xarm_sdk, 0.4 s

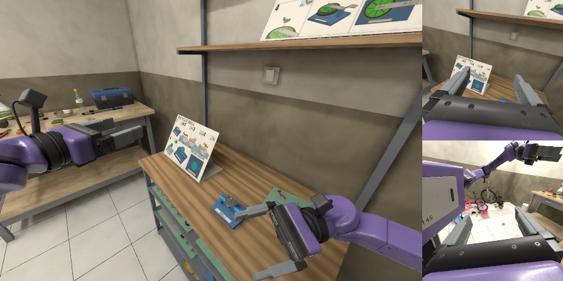R 336 -84 307, -19 98 -7, 92 20 32, 94. L 516 202 481, 87 -49 -7, -50 -87 -3, 94. Base. Head -2 28. Camera 142 -2 639, 89 -3 -46, -3 -100 0
right.set_servo_cartesian([336.1, -84.2, 307.1, 101.9, -70.6, 179.9])
right.set_gripper_position(850)
left.set_servo_cartesian([516.3, 202.3, 481.2, -158.3, -85.7, -51.3])
left.set_gripper_position(850)
base.move(0.0, 0.0, 0.0)
head.move(-1.8, 27.5)

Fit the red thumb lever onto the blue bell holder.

right.set_servo_cartesian([335.7, -86.4, 307.7, 101.7, -70.6, 180.0])
left.set_servo_cartesian([517.2, 199.9, 481.8, -157.9, -85.7, -51.7])
base.move(4.0, 0.1, 3.0)
